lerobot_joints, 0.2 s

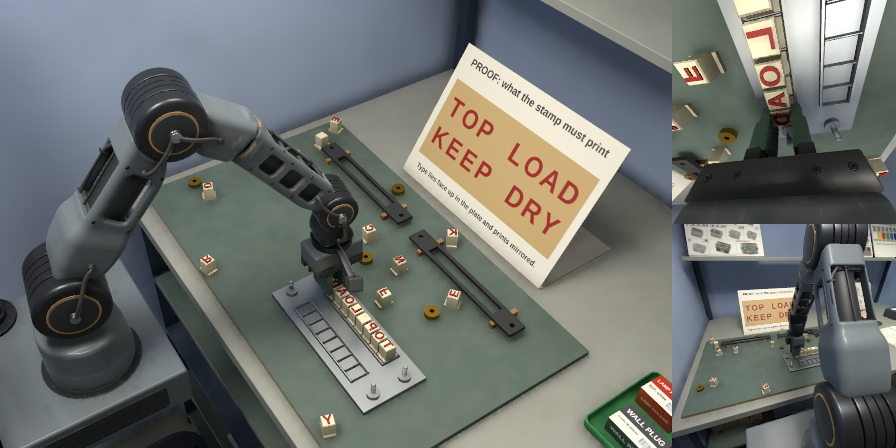R joints 8 30 112 0 38 82, 479 -59 52, 0 0 -100, -100 0 0, 19. Torso joints 504. Base. Camera -12 -851 1070, 39 62 -69, 84 -54 0
{"j1.pos": 8.2, "j2.pos": 29.8, "j3.pos": 111.9, "j4.pos": 0.4, "j5.pos": 38.3, "j6.pos": 81.6, "grip.pos": 20, "t1.pos": 504.1, "forward.pos": 0.0, "left.pos": 0.0, "turn_left.pos": 0.0}

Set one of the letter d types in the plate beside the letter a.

{"j1.pos": 8.3, "j2.pos": 30.2, "j3.pos": 111.7, "j4.pos": 0.3, "j5.pos": 38.2, "j6.pos": 81.5, "grip.pos": 32, "t1.pos": 503.9, "forward.pos": 0.0, "left.pos": 0.0, "turn_left.pos": 0.0}
